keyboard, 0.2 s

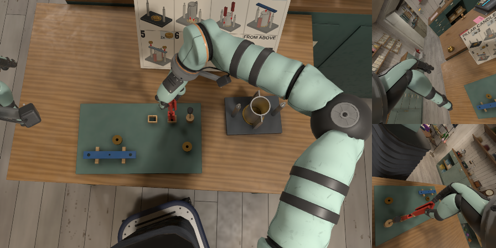R -36 746 227, 0 100 2, -79 1 -61, 7, tips 13 26 104, 13 53 105, 5 37 53. L -271 479 162, 0 100 0, 33 0 -95, 81, tips 13 10 103, 18 -89 104, 3 -90 105. Base. Camera 1829, 0 98 22, 100 0 0

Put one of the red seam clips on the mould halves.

R> d33 r7 s3 q19 x7
